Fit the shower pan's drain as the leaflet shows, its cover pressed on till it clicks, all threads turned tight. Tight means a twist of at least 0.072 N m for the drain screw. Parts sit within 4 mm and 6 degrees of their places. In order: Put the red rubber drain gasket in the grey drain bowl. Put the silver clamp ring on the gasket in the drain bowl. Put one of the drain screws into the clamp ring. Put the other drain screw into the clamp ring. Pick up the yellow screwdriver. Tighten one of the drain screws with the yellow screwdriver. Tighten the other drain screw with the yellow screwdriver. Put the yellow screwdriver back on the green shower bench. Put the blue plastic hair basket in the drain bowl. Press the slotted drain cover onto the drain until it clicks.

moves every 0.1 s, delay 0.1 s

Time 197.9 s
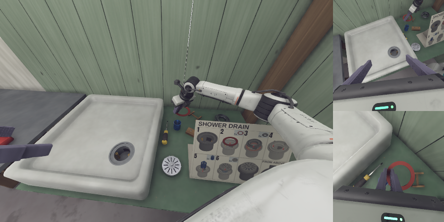C542 R512627388479593531585502552013e585560319 L418558288519581555594500466128e368536193 E475542

R458479476499495501500
R458480475499495501500
R458482473499495501500
R458485471499495501500
R459488469500494501500
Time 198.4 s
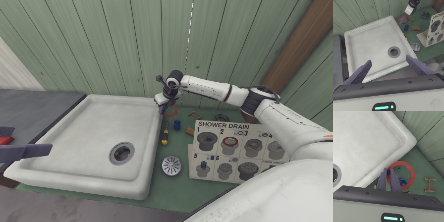C542 R488616374475593528580503560013e574558323 L418558288519581555594500466128e368536193 E475542

R461491467500494500500
R461493464499494500500e475498504
R462496463499494501500e475499503
R463498462499495501500e475502501
R465502460499495501500e474503500
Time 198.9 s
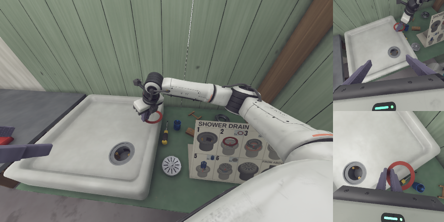C542 R467612354472593524573504569013e561558326 L418558288519581555594501466128e368536193 E475542

R466504459499494501500
R467506459499494501500
R469508458499495501500
R469508458500495501500
R470508458500494501500
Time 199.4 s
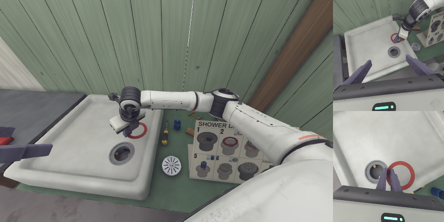C542 R448615331468593520565506575013e545560325 L418558288519581555594501466128e368536193 E475542

R471508460499494501500
R474508464499495501500
R480506473
R487503482500498500500
R494501491500498500504
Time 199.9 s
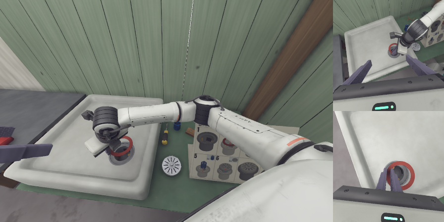C542 R434619313466593516559507580013e531564320 L418558288519581555594501466128e368536193 E475542

hold
R500500500
hold
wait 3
R500509501
R499519501
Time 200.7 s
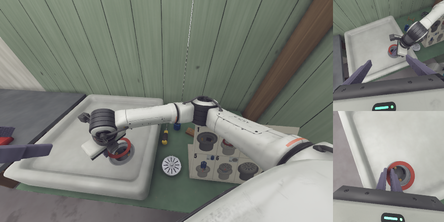C542 R433619311466593516558507581012e529564319 L418558288519581555594500466128e368536193 E475542

R498525501
R498526501
R499523501
R500517500
R500511500
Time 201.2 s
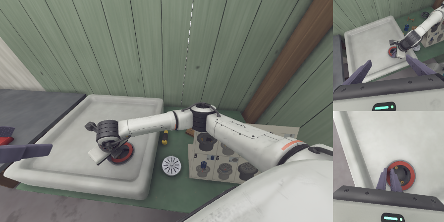C542 R433632312466593516558507581012e529570317 L418558288519581555594500466128e368536193 E475542

R500507500
R500503500
R500502500
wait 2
R500501500
R500500500500501500518
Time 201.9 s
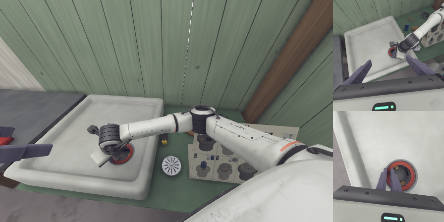C542 R433635312466593516558507581012e529571317 L418558288519581555594501466128e368536193 E475542

hold
hold
hold
hold
hold
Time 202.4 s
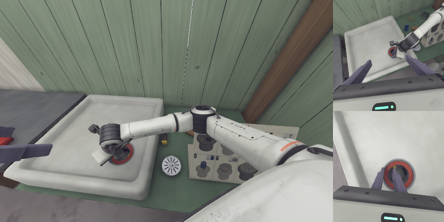C542 R434635313467593518559506580029e529571317 L418558288519581555594501466128e368536193 E475542

R495498493499499501503 L498500499
R495491493
R497482496499499501535
R506474510
R511471517499500500531 L501500501
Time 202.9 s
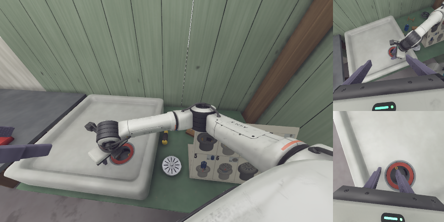C542 R433629313466593517558507581064e529569317 L417558288519581555594500466128e369536193 E475542

R510475515
R507484511500500500500
R503492506
hold
hold
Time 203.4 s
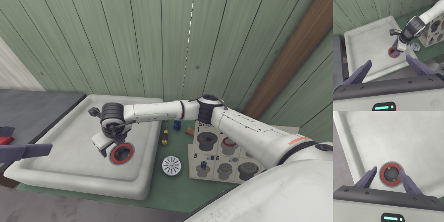C542 R437620319466592516558508581085e534564321 L418558288519581555594500466128e368536193 E475542

R500500500
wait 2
R508500505500502500500
R517500512501504500500
R527500521501507500500
R535500527501509500500
R540501530501510500500
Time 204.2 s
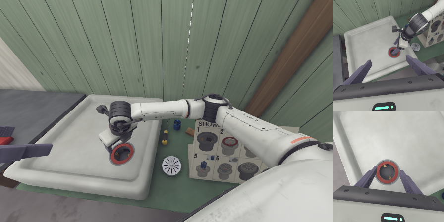C542 R444620324467592519563507577085e540564323 L418558288519581555594500466128e368536193 E475542

R542501531501510499500
R543500531501511499500
R544500532502511499500
R544500532502511499500
R544501531502511500500
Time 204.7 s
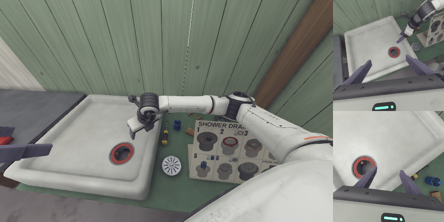C542 R467620341472592528577504563085e561563324 L418558288520581555594500466128e368536193 E475542

R544502530502511500500e534494495
R545502529501511499503e532493494
R546502529501511499500e531494492
R546503528501511499504e530494491
R547503526502511500500
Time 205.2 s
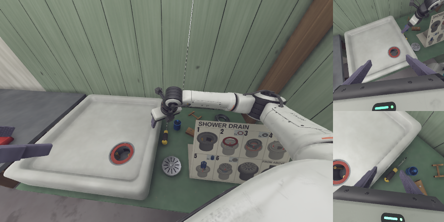C542 R493621358479591536589503546085e581560321 L418558288520581555594500466128e368536193 E475542

R547504525502512500500
R548505523502511499500
R549506523502511499505
R549506522502511500500
R549507520501511500503
